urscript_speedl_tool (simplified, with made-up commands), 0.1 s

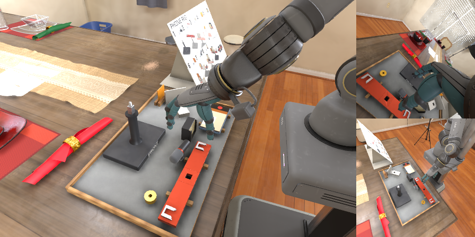R 30 307 335, 0 100 1, -91 0 40, 75, tips 13 -4 105, 18 83 106, 3 85 105. Base. Camera 515, 1 64 77, 100 -2 0

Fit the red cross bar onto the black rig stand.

speedl(in_tool([0.002, 0.003, 0.231, 0.00, 0.04, 0.02]), a=5)
rq_move(43)
set_thumb([0.000, 0.028, 0.001])
set_index([0.000, -0.023, 0.000])
set_middle([0.000, -0.021, 0.001])
set_base([0.000, 0.000, 0.00])
